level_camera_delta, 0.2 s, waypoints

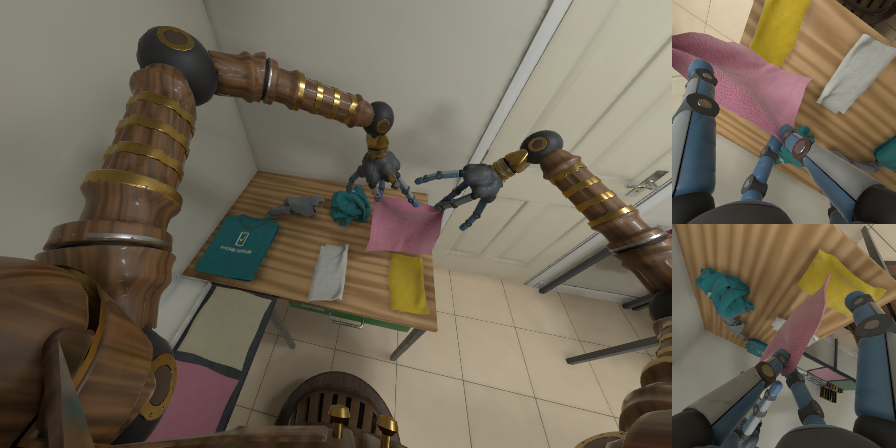R 361 538 550, -56 82 11, -39 -15 -91, 0, tips 0 -4 181, 115 0 177, -7 12 182, -116 0 177. L 150 537 590, 16 99 6, -43 12 -90, 0, tips 0 4 181, 126 0 173, -1 -14 183, -115 0 177. Base. Head 11 49. Camera 1673, 0 76 65, 100 0 0

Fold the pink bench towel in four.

R500498498500499500501t500514493i501500500m508478487 L500498498501500500500t500485492i501500499m501525486r499500500 B501500500
